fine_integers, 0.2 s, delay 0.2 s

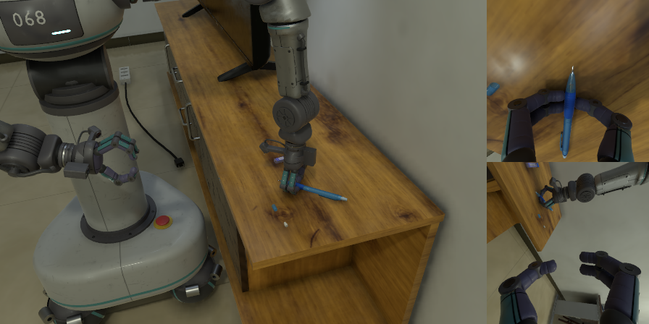R 280 103 149, 24 95 -21, 11 18 98, 22, tips 0 -17 84, 8 17 84, -8 17 84. L 246 374 -1, 0 0 -100, -71 71 0, 9, tips 0 12 84, 8 -8 84, -8 -8 85. Camera 809 145 493, -80 18 -58, 26 96 -6
28032,10253,14908,3634,23284,19050,2238,0,-1701,8363,760,1673,8448,-760,1660,8442,24605,37401,-98,-11994,28988,32,888,0,1209,8421,760,-815,8444,-760,-802,8491

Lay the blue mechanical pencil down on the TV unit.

28031,10255,14910,3634,23280,19055,2259,0,-1695,8365,760,1740,8420,-760,1725,8414,24602,37400,-95,-11992,28986,29,2397,0,1842,8418,760,-1648,8450,-760,-1636,8498
